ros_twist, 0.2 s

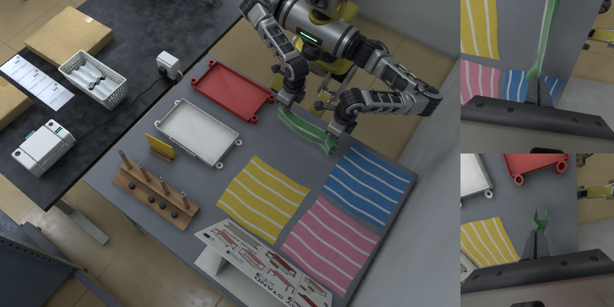R 411 111 174, 0 0 -100, -100 -1 0, 3. L 409 302 174, -1 0 -100, -100 -1 1, 2. Base. Camera 1097 405 1236, -35 -29 -89, -62 78 -1

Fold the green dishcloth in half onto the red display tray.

right_twist: {linear: {x: -0.004, y: -0.017, z: 0.000}, angular: {x: 0.00, y: 0.00, z: 0.00}}
right_gripper: {position: 0.006}
left_twist: {linear: {x: -0.005, y: -0.019, z: 0.000}, angular: {x: 0.00, y: 0.00, z: 0.00}}
left_gripper: {position: 0.006}
cmd_vel: {linear: {x: 0.000, y: 0.000}, angular: {z: 0.00}}
